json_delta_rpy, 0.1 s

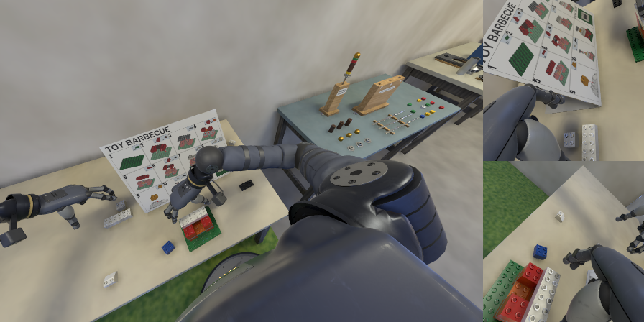R 364 -24 136, 0 0 -100, 15 99 0, 96, tips 15 -13 123, 24 106 124, 6 107 125, -10 41 60, -22 40 55. L 545 226 148, -1 0 -100, -34 94 0, 96, tips 15 12 123, 24 -104 125, 7 -106 126, -10 -40 66, -22 -39 59. Base. Head -37 53. Camera 110 -43 663, 48 -36 -80, -60 -80 0

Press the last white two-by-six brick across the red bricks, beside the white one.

{"right": {"position": {"x": 3.6, "y": -20.3, "z": 7.7}, "rotation": {"roll": 0.0, "pitch": 0.0, "yaw": -7.3}, "little": {"little_x": -0.1, "little_y": -0.5, "little_z": 1.1}}, "left": {"position": {"x": 4.9, "y": 0.2, "z": -21.4}, "rotation": {"roll": -0.5, "pitch": -0.3, "yaw": -5.8}}}
